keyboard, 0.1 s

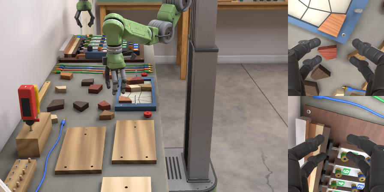R -370 551 2397, 0 100 0, 96 0 27, 38, tips 19 -27 147, 18 27 146, -18 27 146, -18 -27 146. L -115 588 1440, 0 100 0, 38 0 -93, 55, tips 19 36 147, 18 -35 147, -18 -35 147, -18 35 146. Base. Camera 679, 0 40 92, 100 0 0

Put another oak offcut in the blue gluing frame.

B 0 -24 0.0
